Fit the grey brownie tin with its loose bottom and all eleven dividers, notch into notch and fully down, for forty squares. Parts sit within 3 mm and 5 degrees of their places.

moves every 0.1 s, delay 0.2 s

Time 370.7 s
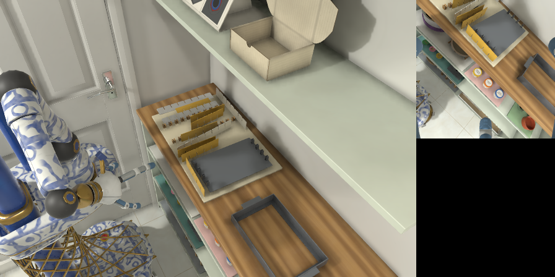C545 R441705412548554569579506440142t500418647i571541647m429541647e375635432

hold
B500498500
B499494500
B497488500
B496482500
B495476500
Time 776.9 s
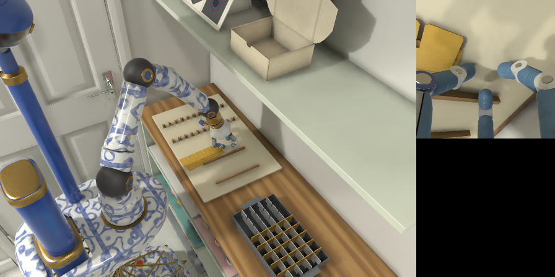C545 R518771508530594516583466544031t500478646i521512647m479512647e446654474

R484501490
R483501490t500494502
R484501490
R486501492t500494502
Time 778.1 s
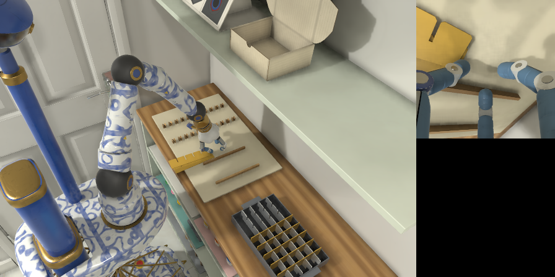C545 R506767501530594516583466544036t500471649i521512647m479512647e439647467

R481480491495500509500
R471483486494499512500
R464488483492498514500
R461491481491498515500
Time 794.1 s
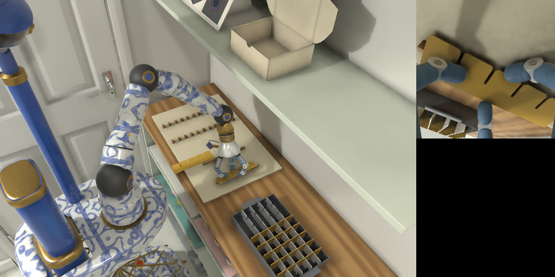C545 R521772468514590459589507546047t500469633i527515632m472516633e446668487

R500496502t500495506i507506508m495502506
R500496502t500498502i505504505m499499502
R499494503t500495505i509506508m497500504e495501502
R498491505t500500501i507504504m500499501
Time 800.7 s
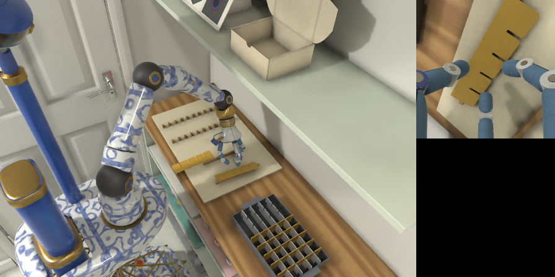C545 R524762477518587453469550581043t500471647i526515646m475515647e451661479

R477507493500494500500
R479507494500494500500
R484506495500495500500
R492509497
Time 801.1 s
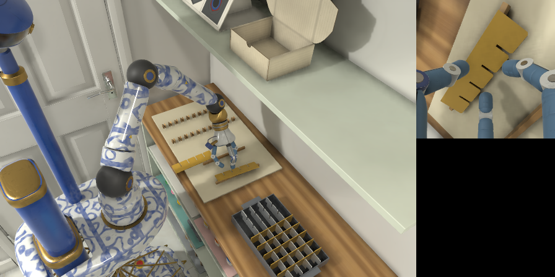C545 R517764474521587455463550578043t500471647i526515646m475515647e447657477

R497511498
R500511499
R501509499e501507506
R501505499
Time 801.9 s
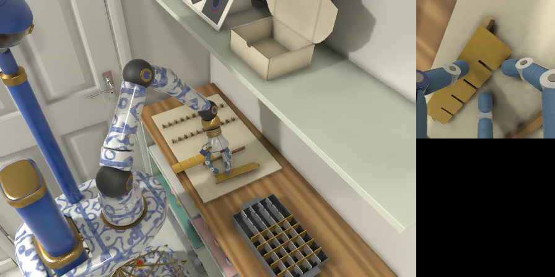C545 R513770473523587456460550577043t500471647i526514646m475514646e445658479

R505503492i501501502
R505502492
R505502492i502502502m498501501
R505502491i503502502
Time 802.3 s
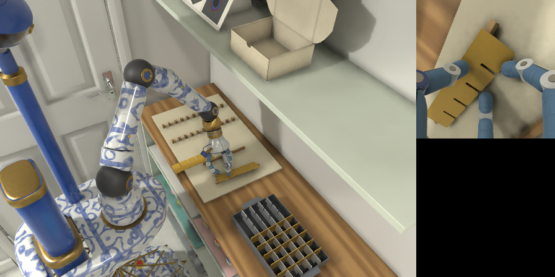C545 R514770471523587456459549577042t500471647i524514645m475515646e445658478

R504502492i504502502
R503501495m498501501
R501499497t500499500i505502502
R500493499i505501503m500500501
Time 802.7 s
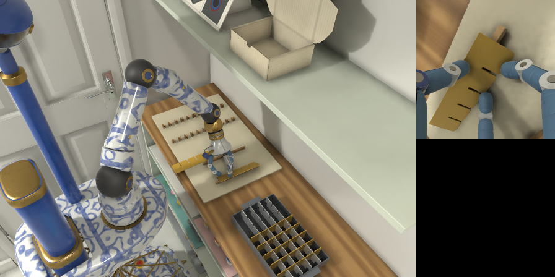C545 R515770469523587456460549577042t500471646i524515646m474515646e446657477

R500487500i505501502
R500482501i501500500m501499499
R500482500i498499498m501499499
R500488500
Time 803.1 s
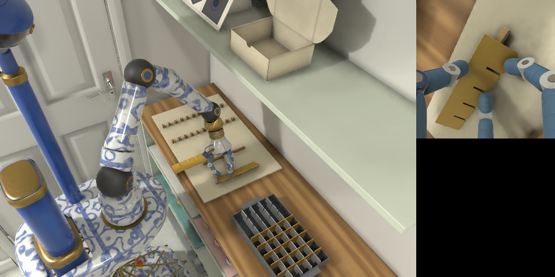C545 R515767469523587456460550577046t500470646i528516648m473516647e446656476

hold
hold
hold
R502500499502500501500
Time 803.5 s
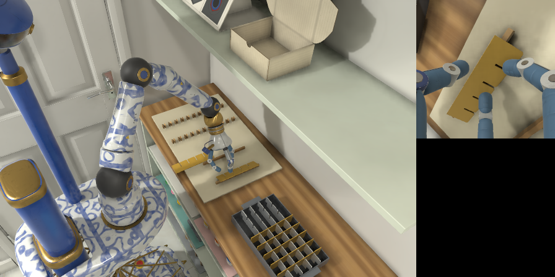C545 R515762469523587456460550577044t500470646i526515646m474515646e444653474

R504499500505500503500
R506498499509500505500
R509497499513500507500
R511497499518500509500
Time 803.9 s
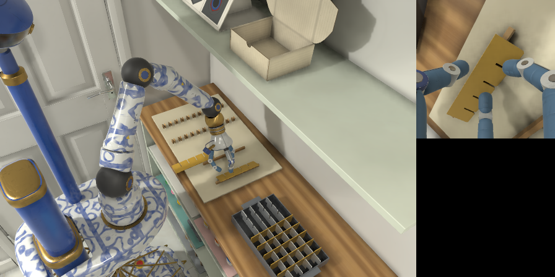C545 R516762469522588459459547578044t500470646i526515646m474515646e446653472

R513496499521500511500
R514495498524500512500
R515496498525500513500
R515497498525500513500e532502466
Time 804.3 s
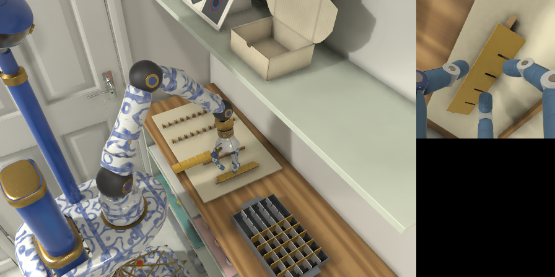C545 R519762469510597480455522586044t500470646i526515646m474515646e455648460

R514497499524500512500e530506471
R512497499520500510500
R510498499517500508500
R508499499513499506500
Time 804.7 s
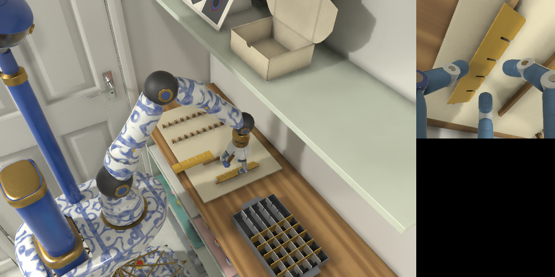C545 R525761470492599514454484588044t500470646i526515646m474515646e467648446

R506499500509499504500
R503500500504500502500
R500500500
hold
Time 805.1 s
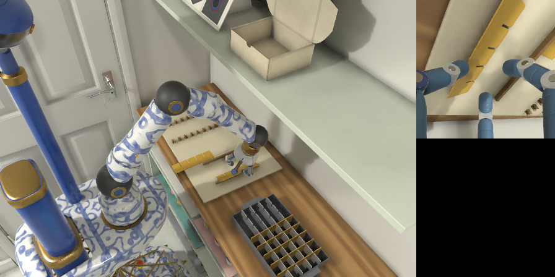C545 R528760470483593532456464582044t500470646i526515646m474515646e475651440

hold
R498508501
R497516502500499501500
R498518501
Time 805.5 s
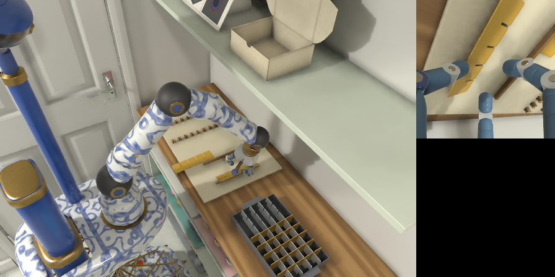C545 R528760470483593533457463582044t500470646i526515646m474515646e475651439

R499515500
R499512501
R499509502
R498505503
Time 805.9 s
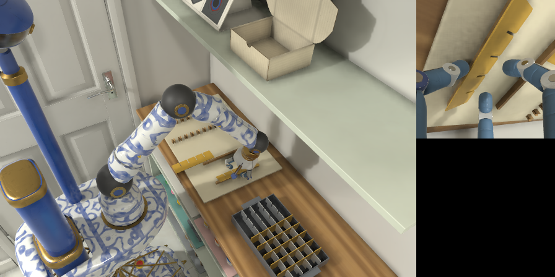C545 R527766470482593533456462582044t500470646i526515646m474515646e478654440

R497501504t500501500i499499500m501500500
R497498505499500499500t500503499i496497499m504498499
R498497505498500498500t500501500i499499500m502499500
R498497504496500498500t500502499i497499499m503498499
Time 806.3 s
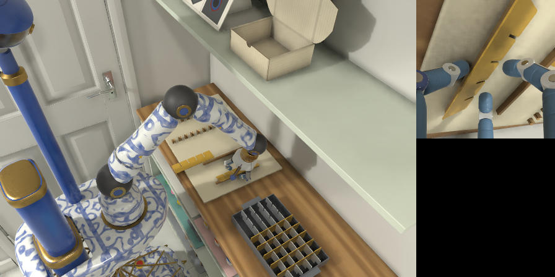C545 R526769472482593533456462582044t500470646i526515646m474515646e479655441

R497497504494500497500t500507498i492496497m508495497
R497497505493500496500t500512496i486492494m514492494
R497496505492500496500t500511496i487492494m513492494
R498496504492500496500t500510497i488493495m512493495
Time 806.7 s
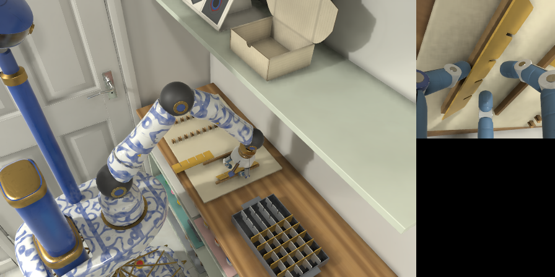C545 R525768473485595528455468583035t500473645i522513645m479512645e476653443

R498497504491500495500t500506499i494496498m506497498
R497497504491500495500t500506499i494497498m506497498
R497496504492500495500t500492505i510506507m490506507
R498497503493500496500
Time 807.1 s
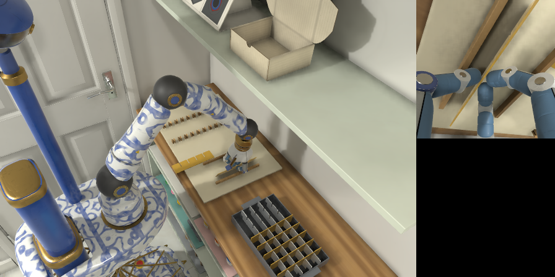C545 R525767475491598517453481586004t500486641i508504639m493504639e471651448

R498497503493500497500t500499501i501501502m499501502
R499498503493500497500t500510496i488493494m512493494
R499499502494500497500t500501501i501501502m499501502
R499500501496500498500t500500503i502501504m497502504
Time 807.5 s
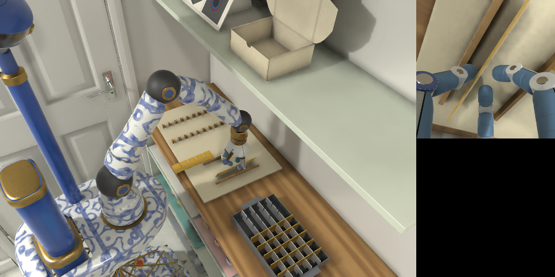C545 R524765476497600506453493588019t500481646i515509645m486508645e466650453

Rt500499501i502501502m498501502
Rt500509496i489494494m511493494
Rt500502500i499499500m501499500
Rt500501502i500500502m500500502
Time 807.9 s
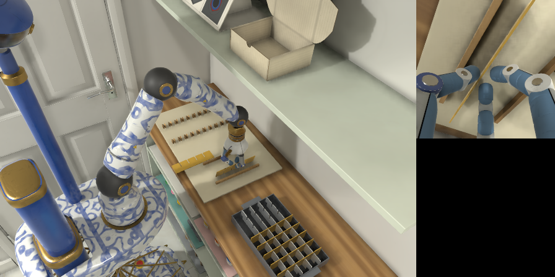C545 R524765476500600500453500588014t500484646i513507646m488507646e464650456

Rt500495502m495503503
Ri499499502
Ri497498500
Ri496498500
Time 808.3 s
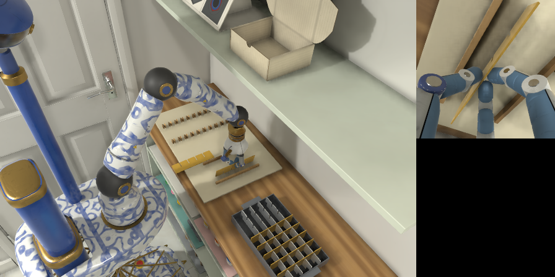C545 R524765476500600500453500588007t500487646i510506646m491505646e464650456

Ri495497500
Rt500503499i497498498m504498498
Rt500509496i490494493m512493494
Rt500504500i499499500m504498500
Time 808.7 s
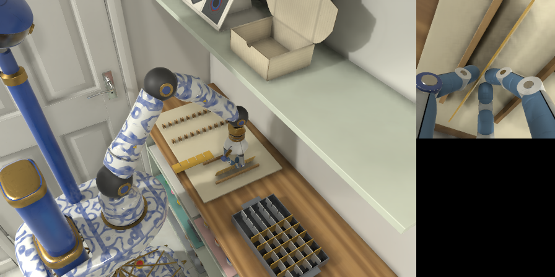C545 R524765476500600500453500588009t500483646i506504647m488507647e464650456

Rt500498501
Rm502499501
Rm504498500
Rm505497500
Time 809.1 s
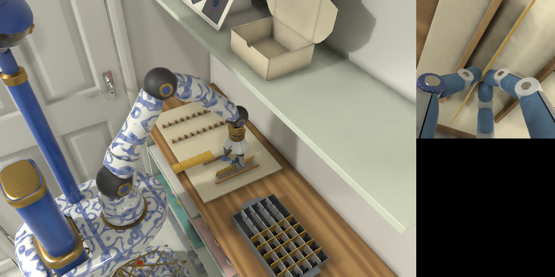C545 R524765476500600500453500588004t500486646i505502646m491505647e464650456

Rt500505498i494498497m505497497
Rt500511495i486493491m513493491
Rt500516492i479489485m519489485
Rt500515492i478489484m520490485
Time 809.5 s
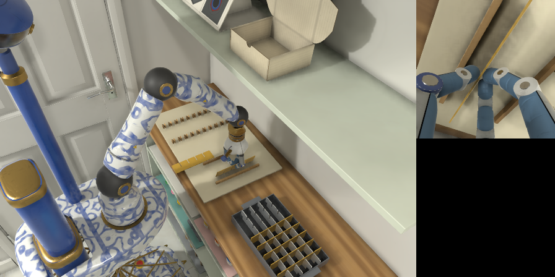C545 R524765476500600500453500588004t500484646i506502647m493504648e464650456

hold
Ri479490485
hold
hold
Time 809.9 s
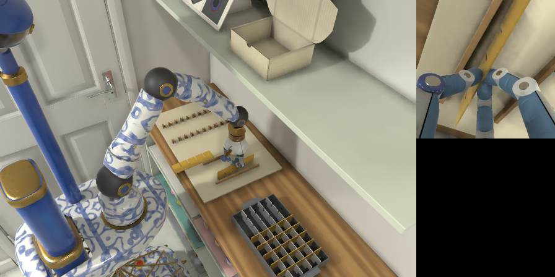C545 R524765476500600500453500588000t500488645i504501646m494502646e464650456

R500493500
R500485500
R500475500
R501467498e486489493
R503462490
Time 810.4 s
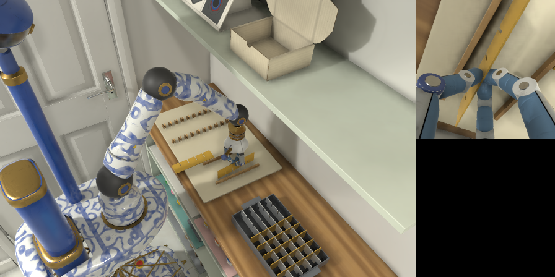C545 R524762476500600500453500588000t500488645i504501646m494502646e463649455

R507462478500499500500
R515474459
R521488444
R523497437500499500500
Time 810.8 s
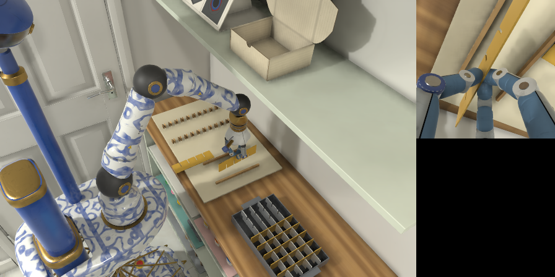C545 R525748472500600500452500588000t500488645i504501646m494502646e458644450

R523500436499499500500
R523500436499499500500
R523500437499499500500e519506485
R521500440e519508486
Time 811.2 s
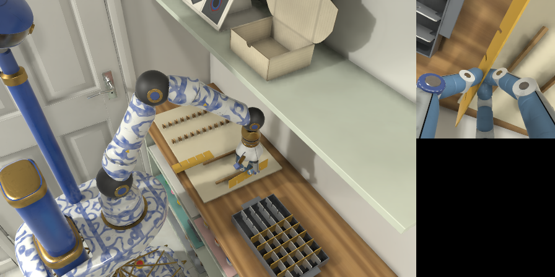C545 R534745448500600501451499587000t500488645i504501646m494502646e462643441

R520501445
R516506455499499500500
R512511466
R507515482
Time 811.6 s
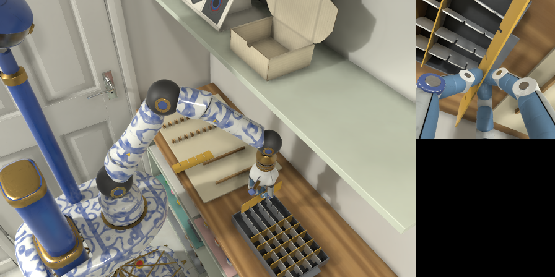C545 R542745423499600500450499587000t500488645i504501646m494502646e471647434

R503515493
R500509500
R499503500
hold
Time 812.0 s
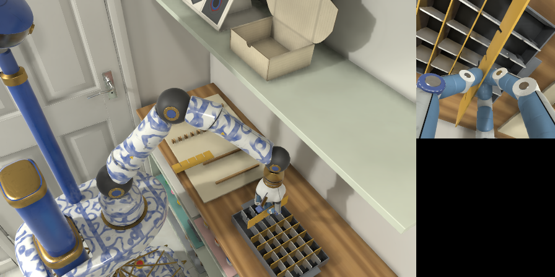C545 R546751414499600500449499586000t500488645i504501646m494502646e476650431

R500500500
hold
R499500501501502500500
R499501501501504501500
R499501501502506502500
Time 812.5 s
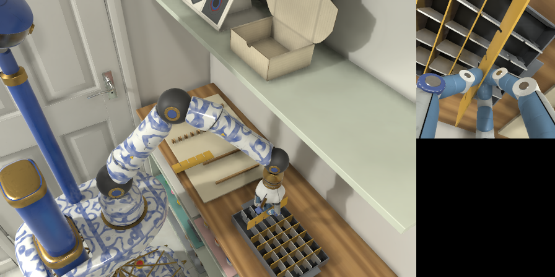C545 R546752414499600500450500586000t500488645i504501646m494502646e477650431

R499502501502505502500
R499502501501503501500
R499503500500501501500
R500504500
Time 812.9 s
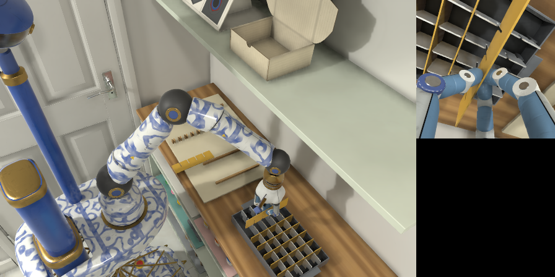C545 R545752414497600502456497590000t500488645i504501646m494502646e477651431

R500505500
R499506500
R499506500
R500507499
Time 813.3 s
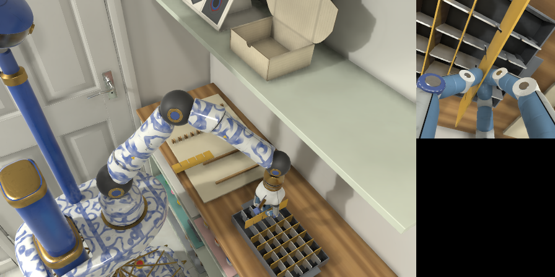C545 R545754414496600502456496590000t500488645i504501646m494502646e478652431

R500508500
R500510500t500513494
R500511500
R500512500
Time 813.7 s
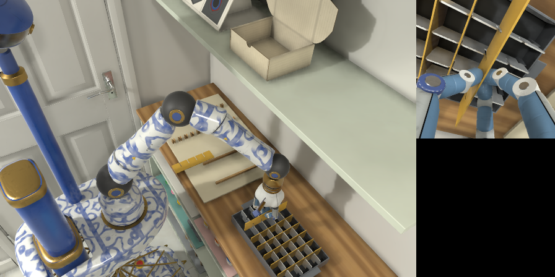C545 R545757414496600502456496590000t500488645i504501646m494502646e479653431

R499513500m519490486
R499511500
R500508500
hold
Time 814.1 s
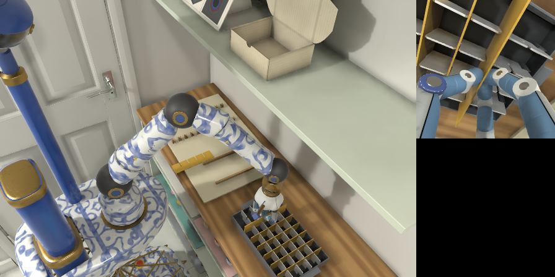C545 R545761414496600502456496590000t500489645i504501646m494502646e482655431

hold
hold
Rt500506497i489494493m510495494
Rt500501500i499500500m501500500
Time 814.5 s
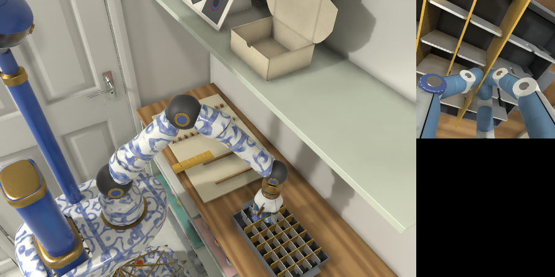C545 R545764414496600502456496590000t500489645i504501646m494502646e482655431

R499499501t500499500i501500500m499500500
Rt500499500i501501500m499500500
R499499502t500498499i502501499m499500499
Rt500498499i503501499m498501499
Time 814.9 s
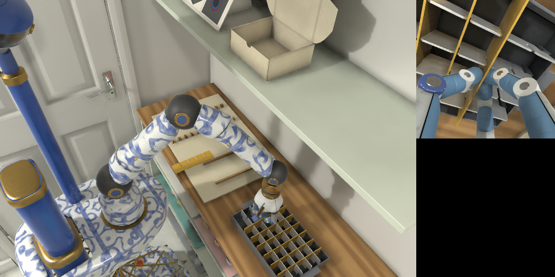C545 R545764414496600502456496590002t500487646i505502647m492504647e482655431

Rt500491500i511507500m492506500
Rt500489500i514509500m491506500
Rt500492501i515510501m492506501
Rt500499500i515509502m491505501
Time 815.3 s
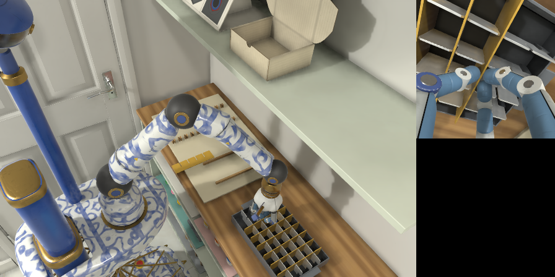C545 R545764415496600502456496590008t500483646i507503645m490505646e482655431

Rt500503501i515507504m491505503
Rt500504500i516507504m489505503
Ri517506505m488505504
R498499500t500501500i518506506m487505504
